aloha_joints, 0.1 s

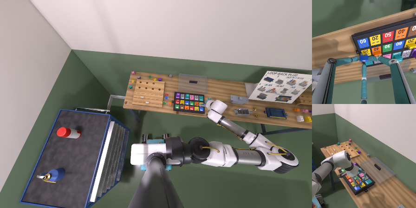R joints 78 101 -108 140 42 -57 17, 409 -459 99, 42 -10 -90, 73 63 27, 27, tips 0 -22 199, 18 11 199, -13 8 198. Torso joints 441. Base. Camera 33 -13 1084, 36 0 -93, -1 -100 -1
[1.359, 1.765, -1.883, 2.442, 0.729, -0.998, 0.290, 0.15, 0.000, -0.022, 0.199, 0.018, 0.011, 0.199, -0.013, 0.008, 0.198, 0.441, 0.000, 0.000, 0.000]

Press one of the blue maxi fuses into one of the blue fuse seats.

[1.294, 1.842, -1.955, 2.474, 0.522, -0.842, 0.147, 0.07, 0.000, -0.019, 0.198, 0.014, 0.006, 0.198, -0.014, 0.008, 0.198, 0.441, 0.000, 0.000, -0.001]
